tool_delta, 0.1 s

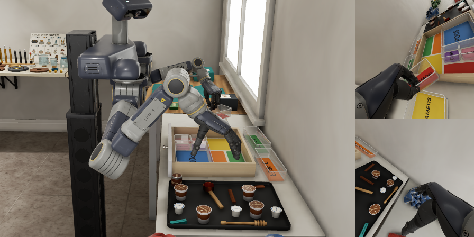R 116 462 1041, 0 100 0, 100 0 2, 96, tips 15 -12 123, 21 106 124, 4 106 125, -13 107 122, -28 104 102. L 185 608 1931, 7 99 -7, -61 10 79, 0, tips 15 -42 124, 23 -54 125, 6 -53 125, -10 -42 56, -22 -41 51. Base. Camera 1531, 1 33 94, 100 -2 0

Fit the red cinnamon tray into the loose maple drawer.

R500500500500500500500 L533499500502503518500t506461476i496521490m498519488r500500500l501500500 B500500500
